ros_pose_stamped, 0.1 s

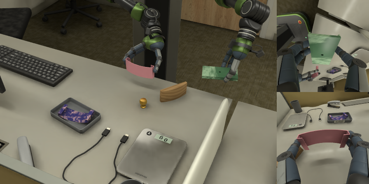R 416 -78 117, 80 -44 -41, -49 -87 -1, 119, tips 0 -68 146, 12 68 147, -12 68 147. L 518 238 154, -6 -27 -96, 98 -18 -1, 59, tips 0 39 145, 12 -38 146, -12 -38 146. Base. Camera 1580 -72 907, -78 -1 -62, -1 100 0
right_pose: {position: {x: 0.4157, y: -0.0776, z: 0.1170}, orientation: {x: 0.812, y: -0.218, z: 0.526, w: 0.133}}
right_gripper: {position: 0.1188}
right_thumb: {thumb_x: 0.0000, thumb_y: -0.0678, thumb_z: 0.1464}
right_index: {index_x: 0.0115, index_y: 0.0682, index_z: 0.1472}
right_middle: {middle_x: -0.0115, middle_y: 0.0679, middle_z: 0.1473}
left_pose: {position: {x: 0.5181, y: 0.2384, z: 0.1537}, orientation: {x: 0.758, y: 0.636, z: -0.111, w: 0.088}}
left_gripper: {position: 0.0594}
left_thumb: {thumb_x: 0.0000, thumb_y: 0.0387, thumb_z: 0.1453}
left_index: {index_x: 0.0115, index_y: -0.0379, index_z: 0.1461}
left_middle: {middle_x: -0.0115, middle_y: -0.0379, middle_z: 0.1461}
base: {forward: 0.0000, left: 0.0000, turn_left: 0.000}

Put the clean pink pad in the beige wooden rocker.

right_pose: {position: {x: 0.4217, y: -0.0579, z: 0.1160}, orientation: {x: 0.816, y: -0.142, z: 0.560, w: 0.037}}
right_gripper: {position: 0.1042}
right_thumb: {thumb_x: 0.0000, thumb_y: -0.0568, thumb_z: 0.1490}
right_index: {index_x: 0.0115, index_y: 0.0582, index_z: 0.1497}
right_middle: {middle_x: -0.0115, middle_y: 0.0591, middle_z: 0.1502}
left_pose: {position: {x: 0.5180, y: 0.2383, z: 0.1542}, orientation: {x: 0.758, y: 0.636, z: -0.111, w: 0.088}}
left_gripper: {position: 0.0440}
left_thumb: {thumb_x: 0.0000, thumb_y: 0.0199, thumb_z: 0.1423}
left_index: {index_x: 0.0115, index_y: -0.0237, index_z: 0.1440}
left_middle: {middle_x: -0.0115, middle_y: -0.0235, middle_z: 0.1434}
base: {forward: 0.0000, left: 0.0001, turn_left: 0.000}
